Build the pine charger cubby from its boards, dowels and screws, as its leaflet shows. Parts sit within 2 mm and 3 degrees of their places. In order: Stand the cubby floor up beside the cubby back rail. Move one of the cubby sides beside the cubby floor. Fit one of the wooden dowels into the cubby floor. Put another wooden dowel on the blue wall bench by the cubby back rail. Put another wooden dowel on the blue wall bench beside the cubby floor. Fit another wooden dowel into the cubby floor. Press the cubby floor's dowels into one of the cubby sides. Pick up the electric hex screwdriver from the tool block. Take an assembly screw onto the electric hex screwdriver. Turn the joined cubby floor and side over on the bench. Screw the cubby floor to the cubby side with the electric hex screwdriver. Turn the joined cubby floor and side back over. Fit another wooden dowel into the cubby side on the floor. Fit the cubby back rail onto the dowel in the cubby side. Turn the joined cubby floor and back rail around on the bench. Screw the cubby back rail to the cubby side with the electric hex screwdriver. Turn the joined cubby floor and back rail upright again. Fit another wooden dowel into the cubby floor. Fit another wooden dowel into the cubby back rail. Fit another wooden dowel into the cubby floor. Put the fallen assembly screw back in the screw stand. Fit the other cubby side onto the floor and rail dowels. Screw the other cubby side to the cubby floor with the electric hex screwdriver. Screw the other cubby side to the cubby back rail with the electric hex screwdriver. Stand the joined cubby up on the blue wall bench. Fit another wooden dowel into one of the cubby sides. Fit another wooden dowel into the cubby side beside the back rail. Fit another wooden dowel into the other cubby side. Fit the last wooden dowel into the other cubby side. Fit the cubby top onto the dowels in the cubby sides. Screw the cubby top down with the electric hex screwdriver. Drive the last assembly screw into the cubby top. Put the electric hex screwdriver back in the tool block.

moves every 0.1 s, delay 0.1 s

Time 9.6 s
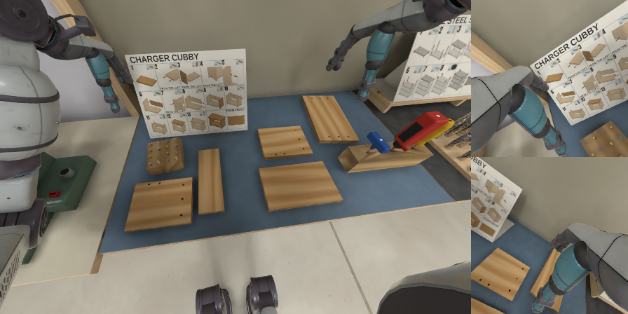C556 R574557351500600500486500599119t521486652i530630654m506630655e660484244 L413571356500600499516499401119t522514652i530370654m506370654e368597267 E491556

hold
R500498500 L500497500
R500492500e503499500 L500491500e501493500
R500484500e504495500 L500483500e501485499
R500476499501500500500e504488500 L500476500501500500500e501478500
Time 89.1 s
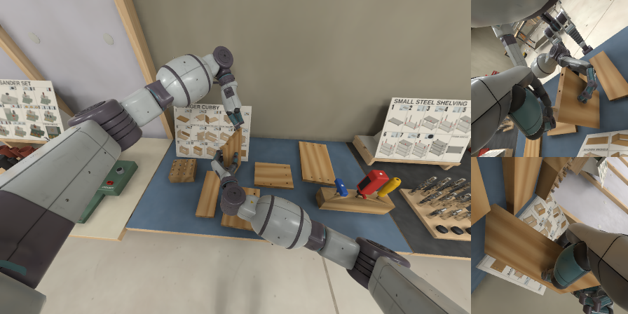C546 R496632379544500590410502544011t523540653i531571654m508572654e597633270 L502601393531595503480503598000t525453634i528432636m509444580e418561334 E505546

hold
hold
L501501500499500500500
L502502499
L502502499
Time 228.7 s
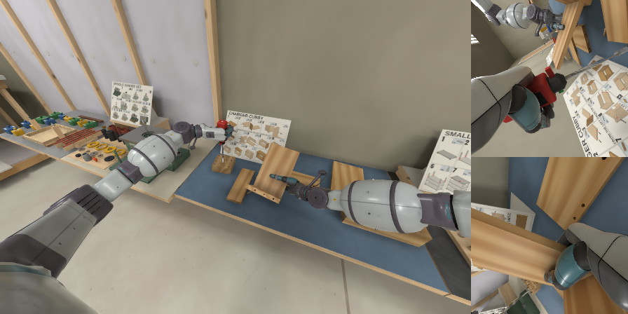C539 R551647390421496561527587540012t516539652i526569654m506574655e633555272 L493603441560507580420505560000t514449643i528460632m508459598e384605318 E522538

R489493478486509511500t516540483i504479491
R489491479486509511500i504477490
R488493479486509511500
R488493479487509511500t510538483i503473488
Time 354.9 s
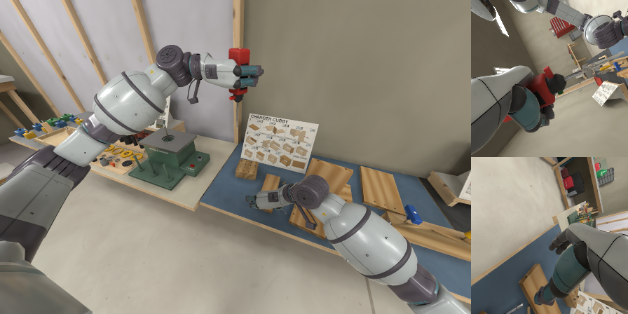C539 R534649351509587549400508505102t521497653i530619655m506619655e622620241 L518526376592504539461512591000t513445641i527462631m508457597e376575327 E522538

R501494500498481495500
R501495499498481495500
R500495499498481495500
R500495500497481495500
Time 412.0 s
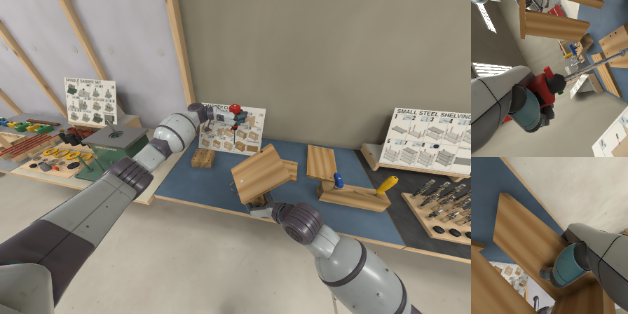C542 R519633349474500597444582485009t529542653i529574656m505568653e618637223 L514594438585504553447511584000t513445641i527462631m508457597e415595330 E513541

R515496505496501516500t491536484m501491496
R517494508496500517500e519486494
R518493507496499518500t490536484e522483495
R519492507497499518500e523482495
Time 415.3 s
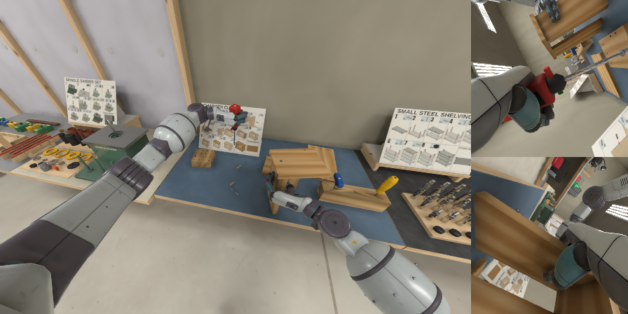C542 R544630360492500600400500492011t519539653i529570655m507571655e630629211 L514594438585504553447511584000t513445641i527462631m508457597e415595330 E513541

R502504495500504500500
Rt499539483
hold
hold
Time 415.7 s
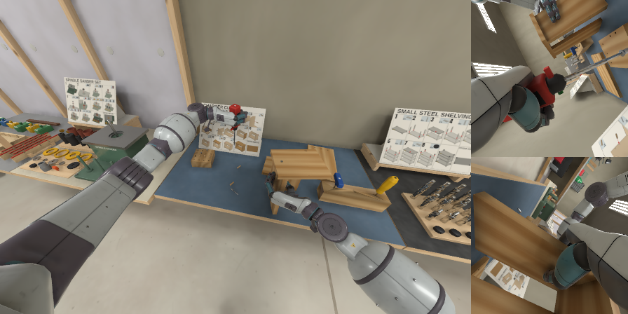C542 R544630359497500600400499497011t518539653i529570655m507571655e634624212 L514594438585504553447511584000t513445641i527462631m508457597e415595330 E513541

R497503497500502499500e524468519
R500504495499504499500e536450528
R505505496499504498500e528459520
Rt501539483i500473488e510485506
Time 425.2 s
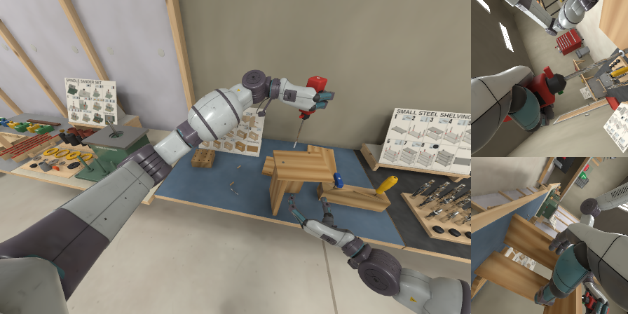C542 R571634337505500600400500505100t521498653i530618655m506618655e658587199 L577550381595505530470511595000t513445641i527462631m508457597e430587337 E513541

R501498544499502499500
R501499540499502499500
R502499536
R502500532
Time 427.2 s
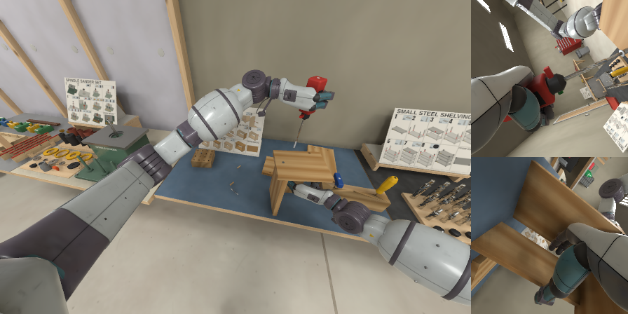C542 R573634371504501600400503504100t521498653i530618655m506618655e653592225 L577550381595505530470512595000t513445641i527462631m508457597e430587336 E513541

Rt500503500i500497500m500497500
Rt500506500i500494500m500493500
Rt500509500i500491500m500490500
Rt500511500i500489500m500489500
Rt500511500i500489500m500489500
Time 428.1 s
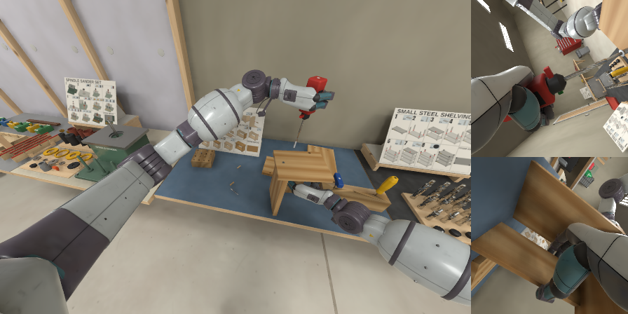C542 R573634371504502600400503504078t521505653i530603655m506603655e654593225 L577550381595505530470512595000t513445641i527462631m508457597e430587336 E513541

Rt503546493i500475496m500488497
Rt502543493
Rt503544492i500472496m500484497
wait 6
R499500499500501500500
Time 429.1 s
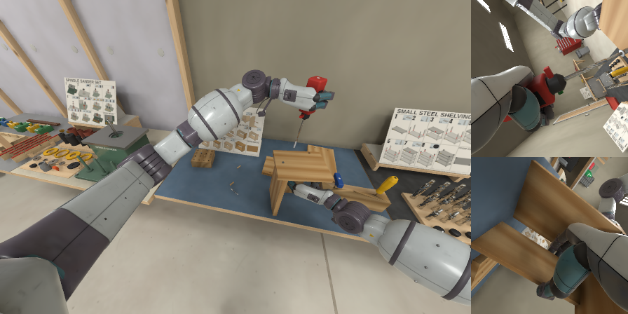C542 R573634371504502600400503504073t522509654i530603655m506603654e653592225 L577550381595505530470512595000t513445641i527462631m508457597e430587336 E513541

R499500499500502500500
hold
hold
hold
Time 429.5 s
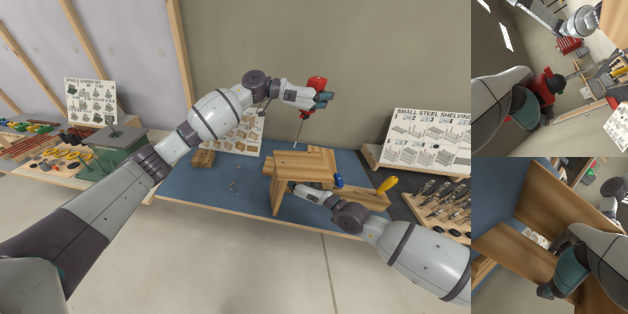C542 R573634371506502600400503506073t522509654i530603655m506603654e653595224 L577550381595505530470512595000t513445641i527462631m508457597e430587336 E513541

L512498498
L524498496500500500500
L532497495
L530499496
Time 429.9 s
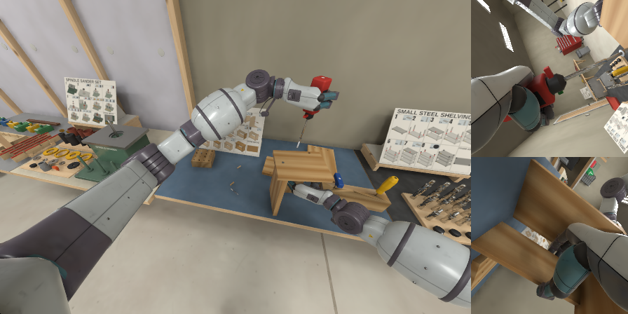C542 R573633371506502600400503506073t522509654i530603655m506603654e653595224 L582550380595504529470511595000t513445641i527462631m508457597e435587337 E513541

Rt502544492 L522502496
L512507497
L504505500
L501501500
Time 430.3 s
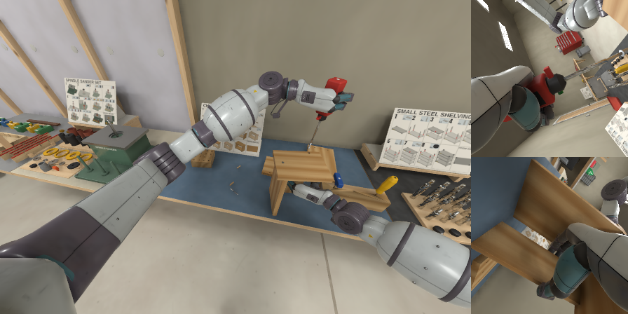C542 R573634371506502600400503506073t521509654i530603655m506603654e652595224 L591551379595504530470512595000t513445641i527462631m508457597e441587337 E513541

hold
hold
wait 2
L500501500
L500503500499500501500
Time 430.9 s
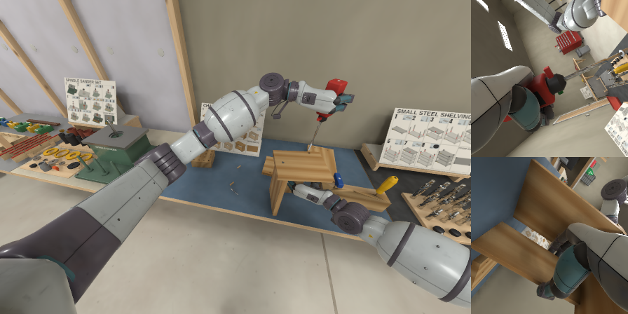C542 R573634371506502600400503506073t521509654i530603655m506603654e653595224 L592552379595504530470512595000t513445641i527462631m508457597e442587337 E513541

L500505500
L499505500
L499506500
L500505499
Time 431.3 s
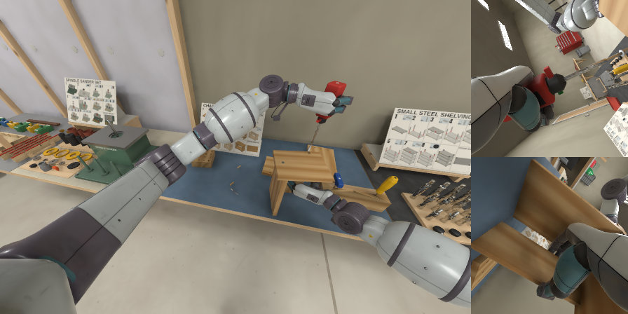C542 R573634371506502600400503506073t521509654i530603655m506603654e653595224 L592554379595504530470512595000t513445641i527462631m508457597e442588337 E513541

L500503499
hold
hold
hold
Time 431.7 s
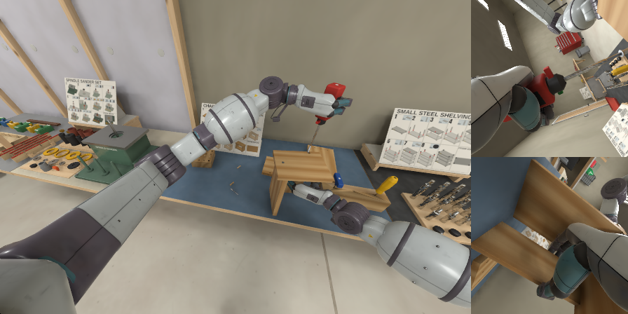C542 R573634371506502600400503506073t521509654i530603655m506603654e653595224 L592555379595505530470512595000t513445641i527462631m508457597e442588337 E513541

hold
hold
hold
hold
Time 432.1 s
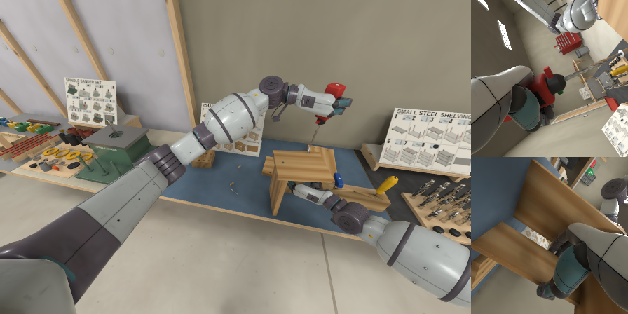C542 R573634371506502600400503506073t521509654i530603655m506603654e653595224 L592555379595506530470512595000t513445641i527462631m508457597e441588337 E513541

hold
hold
hold
hold
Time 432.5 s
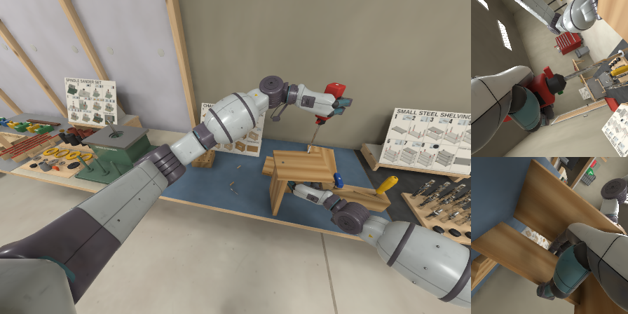C542 R573634371506502600400503506073t521509654i530603655m506603654e653595224 L592555379595506530470512595000t513445641i527462631m508457597e442588337 E513541

hold
hold
hold
Rt501543492m501485498
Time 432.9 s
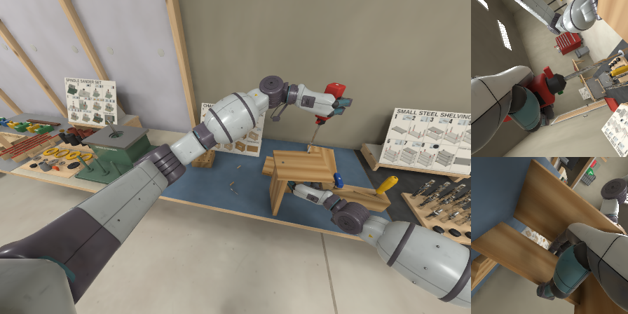C542 R573634371506502600400503506073t521509654i530603655m506603654e653595224 L592555379595506530470512595000t513445641i527462631m508457597e441588337 E513541

hold
hold
hold
hold
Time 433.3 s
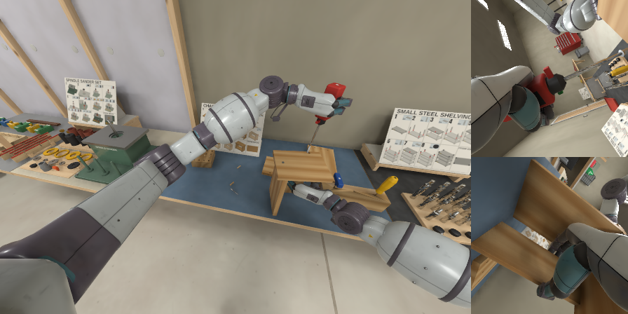C542 R573634371506502600400502506073t521509653i530603655m506603655e653595224 L592555379595506530470512595000t513445641i527462631m508457597e441588337 E513541

hold
hold
hold
hold
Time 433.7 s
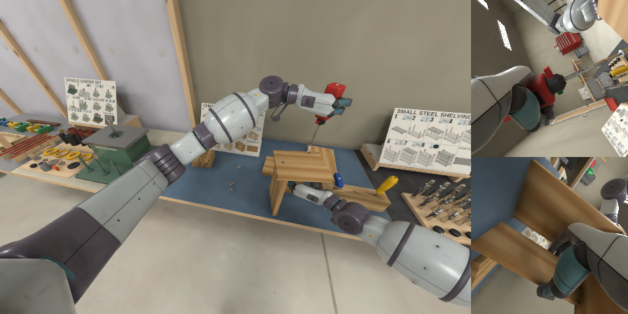C542 R573634371506502600400502506073t521509653i530603655m506603655e653595224 L592555379595506530470512595000t513445641i527462631m508457597e441587337 E513541

hold
hold
hold
hold
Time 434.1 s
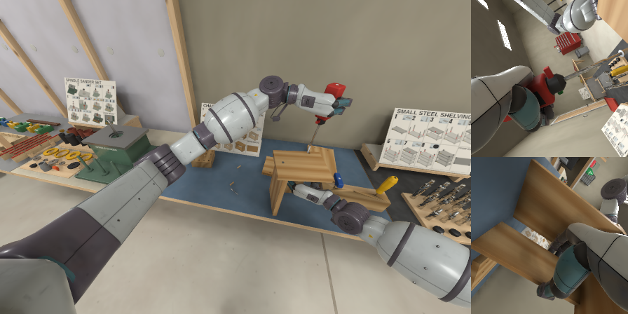C542 R573634371506502600400502506073t521509653i530603655m506603655e653595224 L592555379595506530470512595000t513445641i527462631m508457597e441588337 E513541

L500501501
L501500501
hold
L501501500
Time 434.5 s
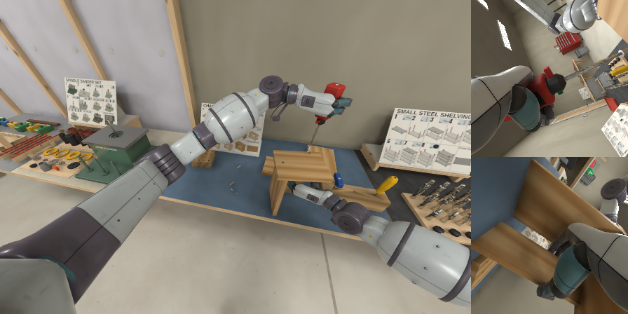C542 R573634371506502600400502506073t521509653i530603655m506603655e653595224 L592555379595506530470512595000t513445641i527462631m508457597e442587337 E513541

L500502500
L500504500
L500505500
L500506500
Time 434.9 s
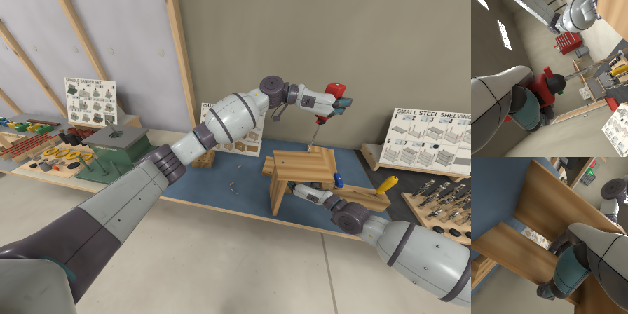C542 R573634371506502600400502506073t521509653i530603655m506603655e653595224 L592555379595506530470512595000t513445641i527462631m508457597e442588337 E513541

L500506501
hold
hold
L500502501
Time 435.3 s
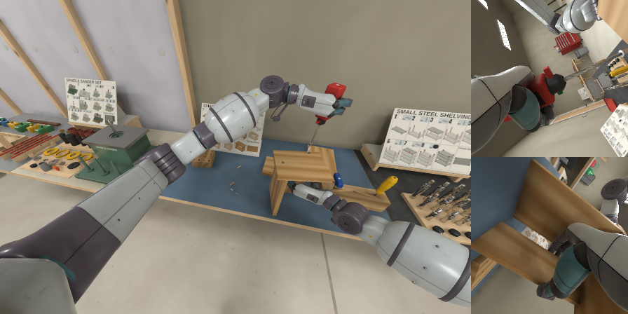C542 R573634371506501600400502506073t521509653i530603655m506603655e653595224 L592555379595507530469512594000t513444641i527462631m508457597e442587338 E513541

L499498500
L499495500
L499493500
L500493500
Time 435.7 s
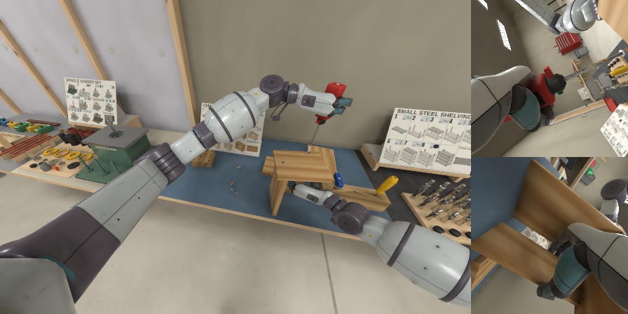C542 R573633370506502600400502506073t521509653i530603655m506603655e653595224 L592555379595507530470512595000t513444641i527462631m508457597e441587337 E513541

L502496500500500499500
L502499500
hold
hold
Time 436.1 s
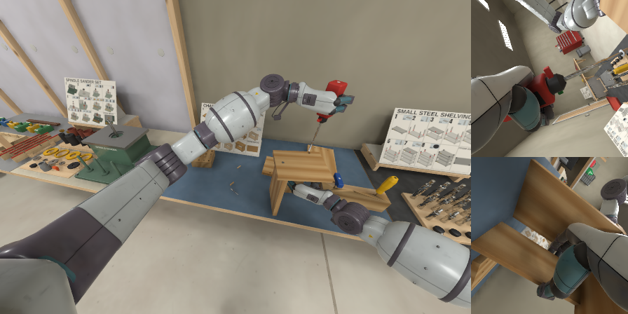C542 R573634370506501600400502506073t521509653i530603655m506603655e653595224 L592553379595504530470512595000t513444641i527462631m508457597e443587337 E513541

hold
L499500499
hold
L500502499
L500503499
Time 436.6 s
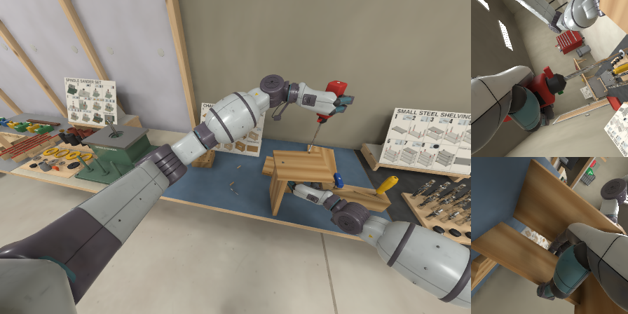C542 R573634370506501600400502506073t521509653i530603655m506603655e653595224 L592553379595504530470512595000t513444641i527462631m508457597e442588337 E513541

L500504499
hold
L499502500
L499502500
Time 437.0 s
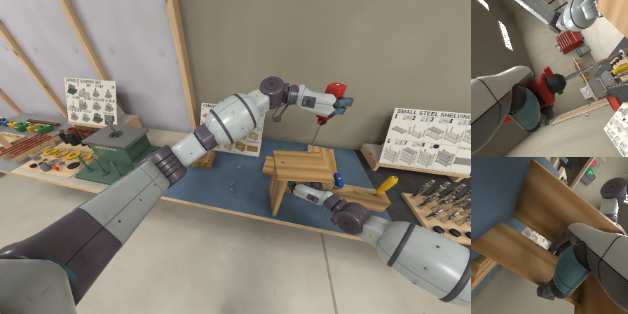C542 R573634370506501600400502506073t521509653i530603655m506603655e653595224 L592554379595504530470512595000t513444641i527462631m508457597e442589337 E513541

hold
hold
hold
L500502500
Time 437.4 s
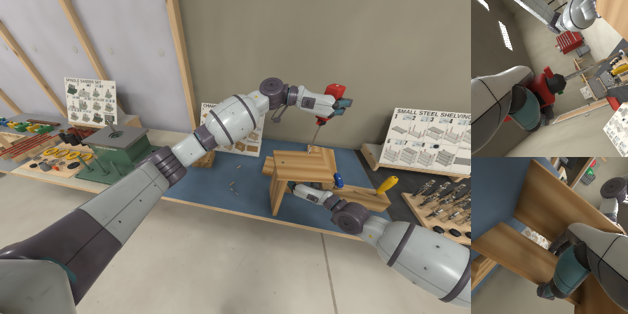C542 R573634370506501600400502506073t521509653i530603655m506603655e653595224 L592555379595504530470512595000t513444641i527462631m508457597e442589336 E513541

L500505500
L499507500499500500500
L499506500
Rt502543492m499485497 L499506500
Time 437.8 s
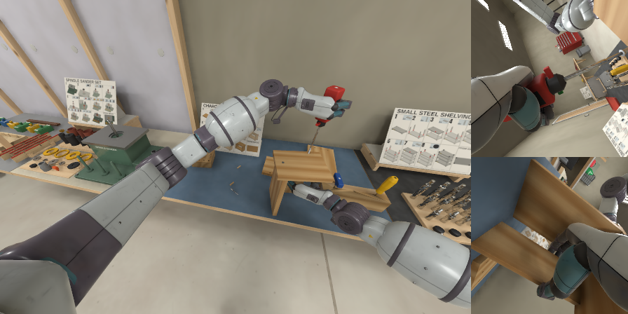C542 R573634370506501600400502506073t521509653i530603655m506603655e653595224 L592557379595504530470513595000t513444641i527462631m508457597e442590336 E513541

L499506500
L498507500499500500500
L498506500
L499505500
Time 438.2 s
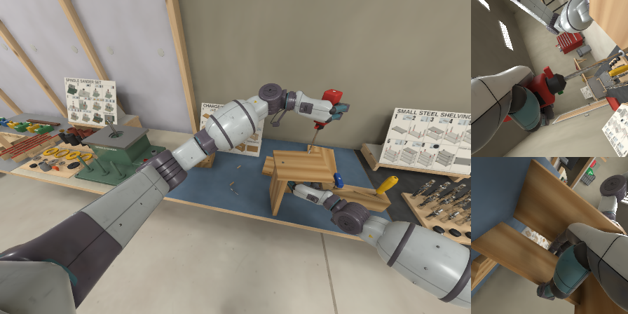C542 R573634370506502600400502506073t521509653i530603655m505603655e653595224 L592560379595503530470514594000t513444641i527462631m508457597e442592335 E513541

hold
hold
hold
L500504500
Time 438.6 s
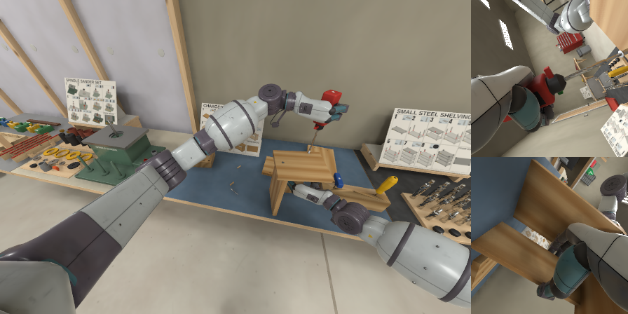C542 R573634371506502600400503506073t521509653i530603655m505603655e653595224 L592560379595505530470514594000t513444641i527462631m508457597e442592335 E513541

hold
hold
hold
L499504499501501499500
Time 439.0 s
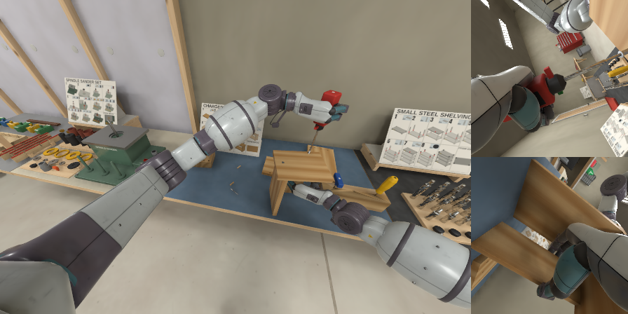C542 R573634371506501600400503506073t521509653i530603655m505603655e652595224 L592560379595505530469514594000t513445641i527462631m508457597e442592335 E513541

L498505497502501499500
hold
L499505499
L500505500
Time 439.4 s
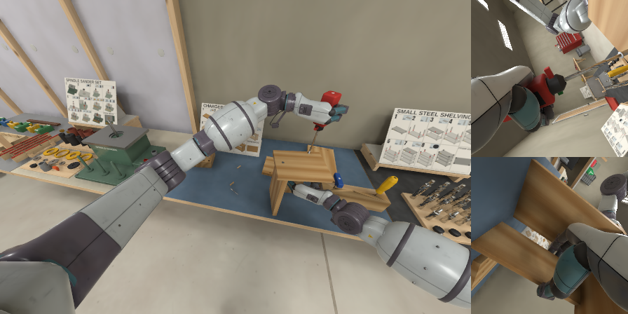C542 R573634371506501600400503506073t521509653i530603655m505603655e652595224 L591560378595504531469513594000t513445641i527462631m508457597e441593335 E513541

L500505500
hold
L499505500
L499505500
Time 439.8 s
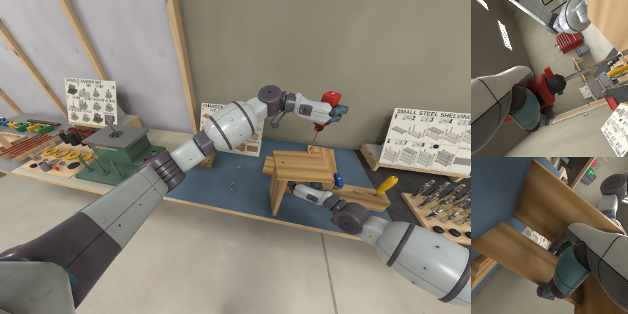C542 R573634371506501600400503506073t521509653i530603655m505603655e652596224 L591561378595504531469513594000t513445641i527462631m508457597e441593335 E513541

hold
L500505500
L500505500
hold
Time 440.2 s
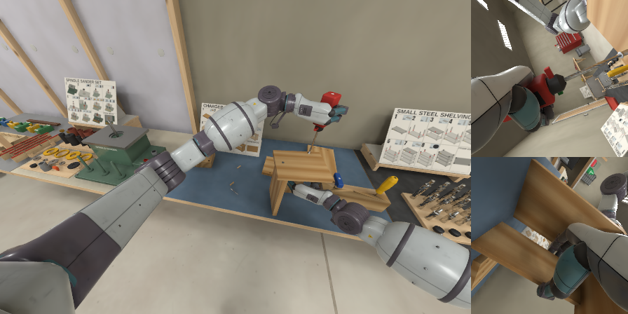C542 R573634371506501600400503506073t521509653i530603655m505603655e652596224 L591561378595503531469513594000t513445641i527462631m508457597e441593335 E513541

L499505500
hold
L500505500
L500505500
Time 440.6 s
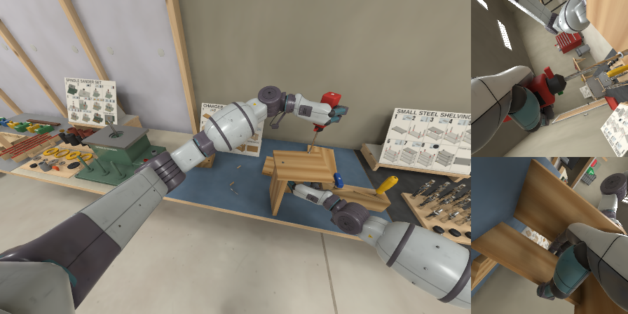C542 R573634371507501600400503506073t521509653i530603655m505603655e652596224 L591561378595504531469513594000t513445641i527462631m508457597e441593335 E513541

hold
L499505500
hold
hold
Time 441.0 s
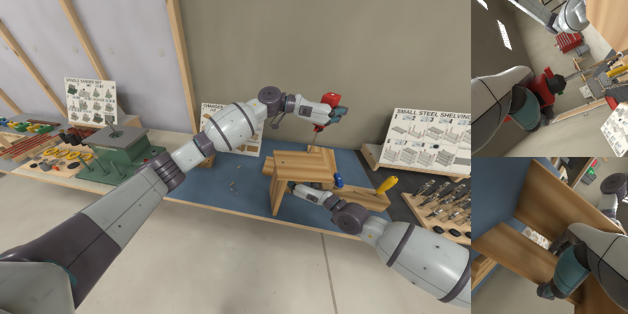C542 R573634371507501600400503507073t521510653i530603655m505603655e652596224 L591562378595503531469513594000t513445641i527462631m508457597e441593335 E513541

hold
L500505500
L499506500
L499506500
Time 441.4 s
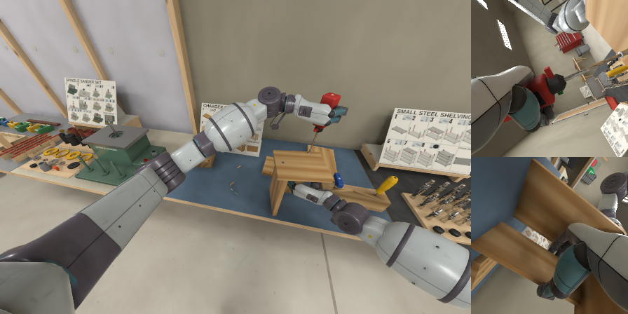C542 R573634371507501600400503507073t521510653i530603655m505603655e652596224 L591562378595503531469513594000t513445641i527462631m508457597e441594335 E513541

hold
L500506500
L500506500
hold
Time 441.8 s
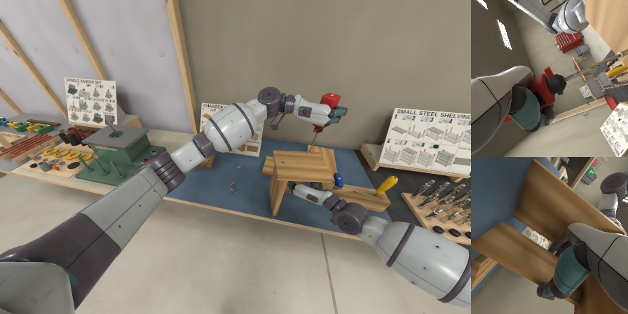C542 R573634371507501600400503507073t521510653i530603655m505603655e652596224 L591562378595504531469513594000t513445641i527462631m508457597e441594335 E513541

L500506500
hold
L499506500
L499506500
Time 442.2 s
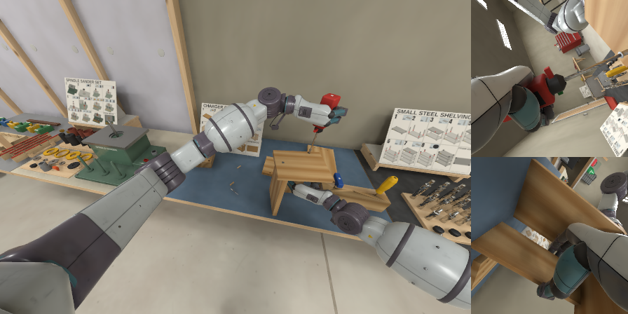C542 R573634371507501600400503507073t521510653i530603655m505603655e652596224 L592562378595504531469513594000t513445641i527462631m508457597e441594335 E513541

hold
L500506500
hold
L500506500
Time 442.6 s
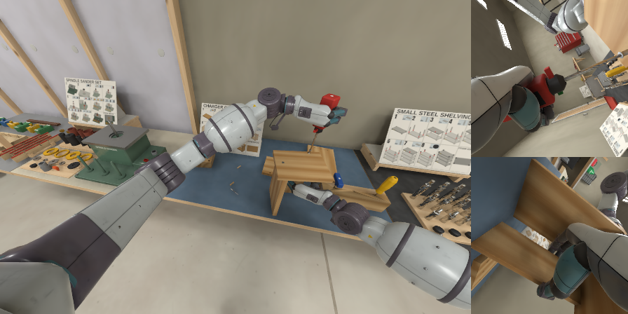C542 R573634371507501600400503507073t521510653i530603655m505603655e652596223 L591563378595504531468513594000t513445641i527462631m508457597e441594334 E513541

hold
L499506500
hold
L500506500
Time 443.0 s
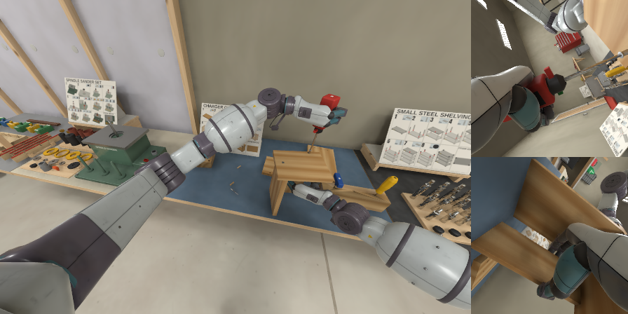C542 R573634371507501600400503507073t521510653i530603655m505603655e652596223 L591563378595504531468513594000t513445641i527462631m508457597e441594334 E513541

L500506500
hold
hold
hold
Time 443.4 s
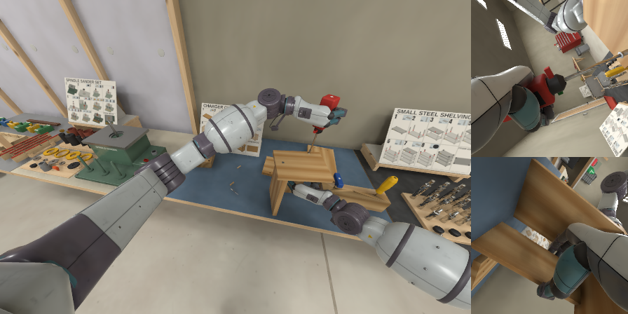C542 R573634371507501600400503507073t521510653i530603655m505603655e652596223 L591563378595504532468513594000t513445641i527462631m508457597e440594334 E513541

hold
L500506500
L499506500499503500500
L499506500
